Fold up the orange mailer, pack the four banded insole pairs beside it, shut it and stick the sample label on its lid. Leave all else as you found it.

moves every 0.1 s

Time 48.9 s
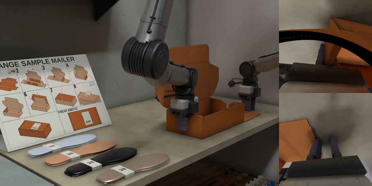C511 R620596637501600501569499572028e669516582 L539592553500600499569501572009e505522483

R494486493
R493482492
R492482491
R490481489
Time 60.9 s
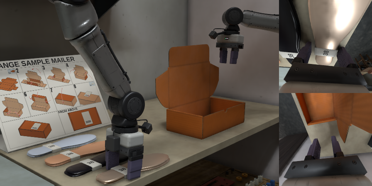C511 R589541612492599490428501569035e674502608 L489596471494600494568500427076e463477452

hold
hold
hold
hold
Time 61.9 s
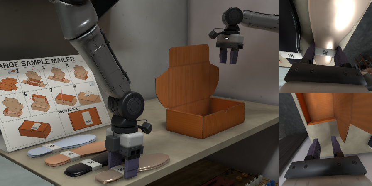C511 R589541612492599490428501569035e674502608 L489596471494600494568500427054e463477452

L501482500
L502469503
L504462508
L512465520500499500500
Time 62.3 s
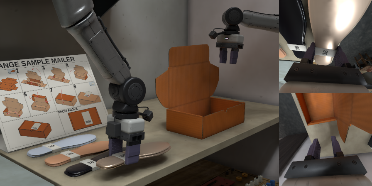C511 R589541612492599490428501569035e674502608 L490585472494600494568500427054e459469450

L521474532
L527482541500499500500e500512509
L528486543e502519512
L528487543500499500500
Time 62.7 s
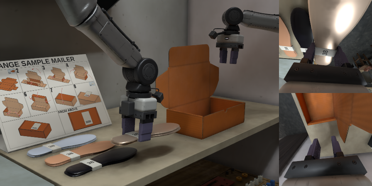C511 R589541612492599490428501569035e674502608 L498577485494600494569500428054e458472454

L528487542
L528489542500499500500
L528490543
L529494543501499500500
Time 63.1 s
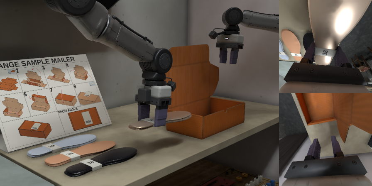C511 R589541612492599490428501569035e674502608 L510571504493600493570500429054e462484459

L529497543501499500500
L530500543
L530500543500499500500
L530500543
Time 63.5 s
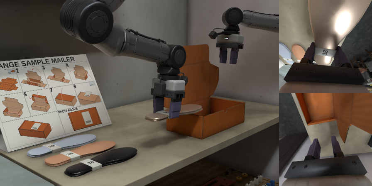C511 R589541612492599490428501569035e674502608 L522571522493600494571500430054e471499470

L529500543500499499500
L529501543
L530501543500499500500
L530500543e527524541
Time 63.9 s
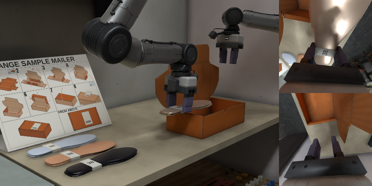C511 R589541612492599490428501569035e674502608 L534571540494600493572500430054e481512485

L530500543
L529500543
L530501542
L529502540
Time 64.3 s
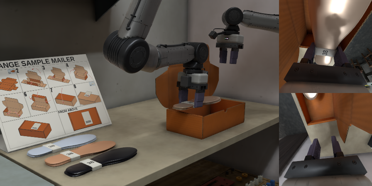C511 R589541612492599490428501569035e674502608 L546571558494600493572500431054e493520502

L526503536
L521504528
L515505518
L508503509
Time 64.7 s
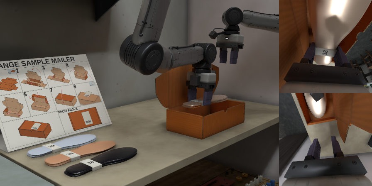C511 R589541612492599490428501569035e674502608 L555573570494600493572500431054e503522513

hold
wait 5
L500500499
hold
hold
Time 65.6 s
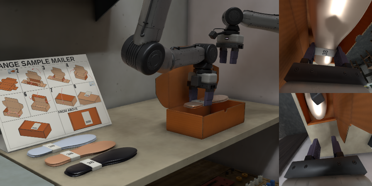C511 R589541612492599490428501569035e674502608 L555573571494600493572500431054e503522514

hold
L499511500
L499523500
L500533500
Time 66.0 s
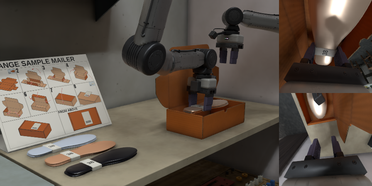C511 R589541612492599490428501569035e674502608 L555578571494600493572500431054e504522513

L501536500
L500535500
L500531500
L500521500
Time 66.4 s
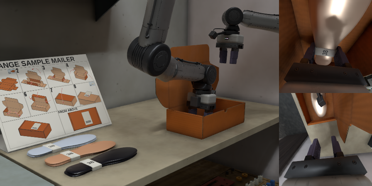C511 R589541612492599490428501569035e674502608 L555593571494600493572500431054e508523514

L500512500501500500518
L500505500
hold
L500500500
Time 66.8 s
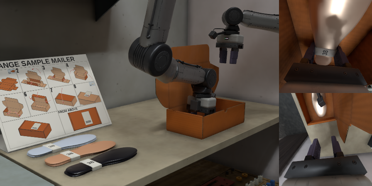C511 R589541612492599490428501569035e674502608 L555595571494600494572500431059e509524514

hold
hold
hold
hold
L500484500500500500504
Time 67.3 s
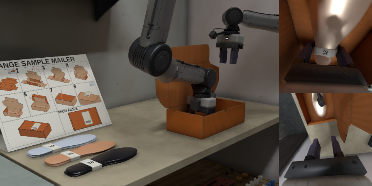C511 R589541612492599490428501569035e674502608 L555595571494600494572500431072e509524514

L500466500
L498449499e484496499
L494443495
L481455481
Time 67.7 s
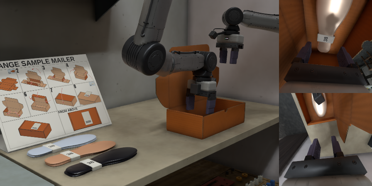C511 R589541612492599490428501569035e674502608 L555580571494600494572500431076e503522513

L467474465
L456491452
L453498450499500500500
L453502451
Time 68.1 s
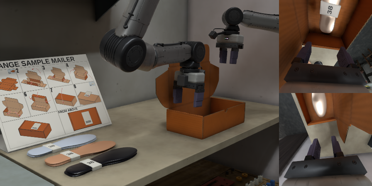C511 R589541612492599490428501569035e674502608 L542570556494600494572500431076e487517496

L454502451
L454502450
L453502451
L452505452
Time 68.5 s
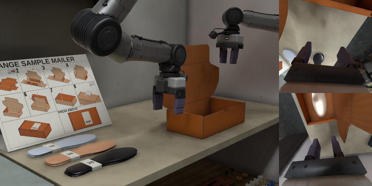C511 R589541612492599490428501569035e674502608 L521571533494600494572500431076e472503476

L451507454
L451509456
L450510457500501500500
L450511456
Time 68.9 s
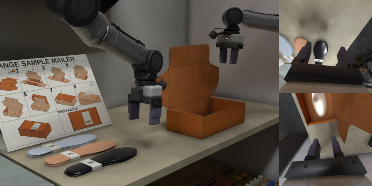C511 R589541612492599490428501569035e674502608 L501575514494600494572500430076e461485463

L450511456
L450511457
L450511458
L454511460
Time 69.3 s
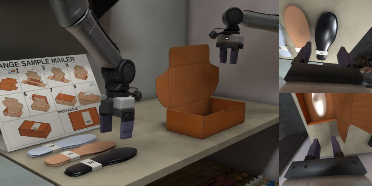C511 R589541612492599490428501569035e674502608 L480579496494600494571500430076e455469456

L459512463
L468514470
L477513479
L488508489
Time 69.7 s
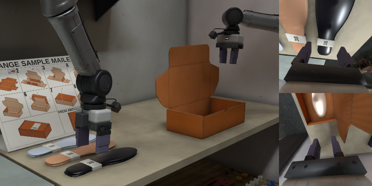C511 R589541612492599490428501569035e674502608 L467585483494600494571500430076e454465454

hold
hold
hold
hold
L501510501500499500500
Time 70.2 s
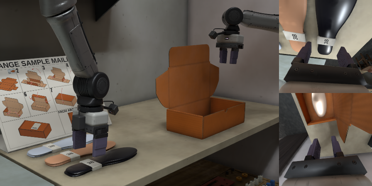C511 R589541612492599490428501569035e674502608 L466585482494600494571500430076e454465454

L501520501500498500500
L502524502500497500500
L501521501500497500500e505518507
L501515501
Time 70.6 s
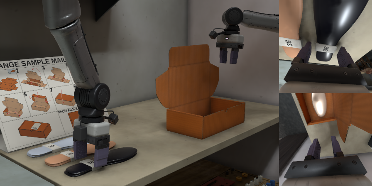C511 R589541612492599490428501569035e674502608 L466594482494600494574500433076e457472456

L500509501500499500500
hold
L500501499
L500501500500500500464
hold
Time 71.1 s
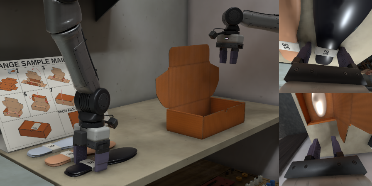C511 R589541612492599490428501569035e674502608 L466596482494600494574500433076e457474457

hold
hold
hold
hold
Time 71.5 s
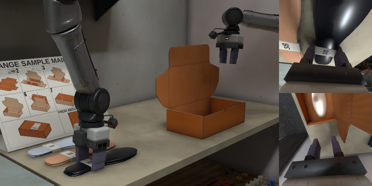C511 R589541612492599490428501569035e674502608 L466596482494600494574500433055e457474457

hold
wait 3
L501492499
L502482500
L503468502
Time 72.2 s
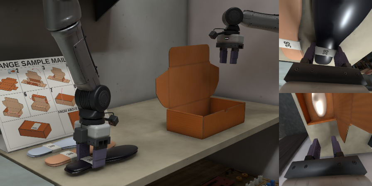C511 R589541612492599490428501569035e674502608 L467593482494600493575500433054e456471456

L507461507
L519465517
L532475526
L541484533500501500500
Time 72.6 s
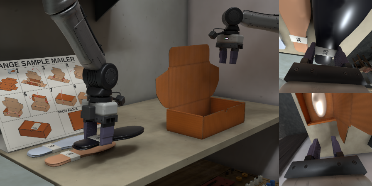C511 R589541612492599490428501569035e674502608 L471580487494600493574500433054e454464455

L542488534
L541488534
L540488533
L541489534
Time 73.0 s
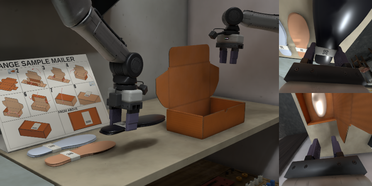C511 R589541612492599490428501569035e674502608 L490574503494600493574500433054e457473458

L541490534500501500500
L540492536
L539495537
L538498538e519539527
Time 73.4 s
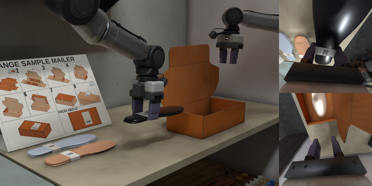C511 R589541612492599490428501569035e674502608 L504571516493600493573500432054e463488464

L538500539500501499500
L538501539
L538501539
L538500539
